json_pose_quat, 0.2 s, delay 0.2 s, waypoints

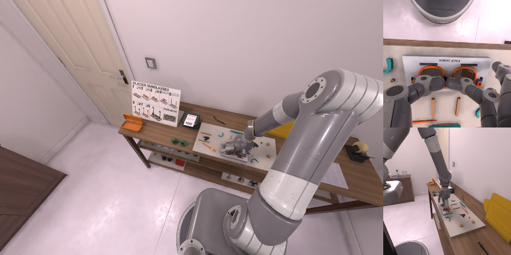R 495 11 54, 1 9 -100, -1 100 9, 0, tips 0 -16 159, 30 94 176, 0 7 160, -30 96 176. Base. Camera 11 179 869, 58 18 -80, 30 -96 0
{"arm": {"position": [0.495, 0.011, 0.054], "rotation": [0.003, -0.003, 0.999, 0.044], "gripper": 0.000, "thumb": [0.000, -0.016, 0.159], "index": [0.030, 0.094, 0.176], "middle": [0.000, 0.007, 0.160], "ring": [-0.030, 0.096, 0.176]}, "base": [0.000, 0.000, 0.000]}

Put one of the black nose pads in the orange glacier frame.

{"arm": {"position": [0.495, 0.011, 0.049], "thumb": [0.000, -0.010, 0.155], "index": [0.030, 0.095, 0.176], "middle": [0.000, 0.000, 0.156]}}
